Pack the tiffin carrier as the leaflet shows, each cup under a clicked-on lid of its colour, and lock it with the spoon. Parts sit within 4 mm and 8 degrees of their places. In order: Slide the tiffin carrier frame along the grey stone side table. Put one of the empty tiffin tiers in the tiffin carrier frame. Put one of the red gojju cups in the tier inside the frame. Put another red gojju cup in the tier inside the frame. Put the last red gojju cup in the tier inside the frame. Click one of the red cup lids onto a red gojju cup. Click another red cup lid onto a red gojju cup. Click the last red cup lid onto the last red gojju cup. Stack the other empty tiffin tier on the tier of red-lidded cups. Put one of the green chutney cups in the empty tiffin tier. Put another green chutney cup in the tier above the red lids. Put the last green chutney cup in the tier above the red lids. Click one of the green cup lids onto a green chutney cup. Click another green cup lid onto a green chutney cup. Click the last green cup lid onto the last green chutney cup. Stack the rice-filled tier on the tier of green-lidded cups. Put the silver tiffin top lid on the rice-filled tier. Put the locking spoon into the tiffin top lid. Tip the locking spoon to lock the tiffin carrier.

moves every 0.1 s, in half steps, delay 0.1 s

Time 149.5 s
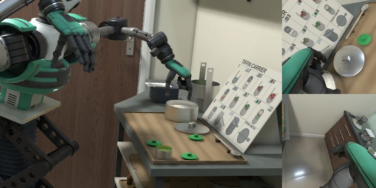C513 R458556557500600500589500455096t515488623i521606624m504606625r487607622l472604602e376559535 L542604685502600504404501529045t515494624i515412626m506456574r490460566l478461559e479552768

L482510391512500493500e580462401
L481512392512500493500e572464391
L481512392513500495500
L481512392513500495500
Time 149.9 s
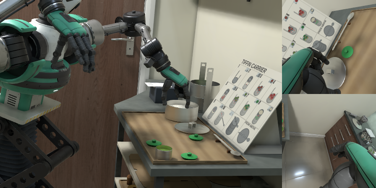C513 R458556557500600500589500454096t515488623i521606624m504606625r487607622l472604602e376559535 L538607662506599514404502528045t515494624i515412626m506456574r490460566l478461559e497544746

L481514392513500495500
L480512390510500494500e526490371
L480512390510502494500
L479512393513502495500
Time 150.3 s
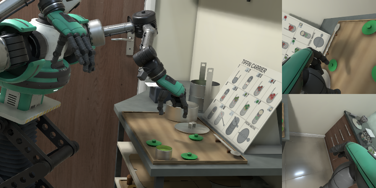C513 R458556557500600500589500454096t515488623i521606624m504606625r487607622l472604602e376559535 L534610639509597524404502528045t515494624i515412626m506456574r490460566l478461559e506541718

L479514393513500495500
L481512392512500493500e479512372
L482512393510500494500e469520380
L484512401510500494500e468546394
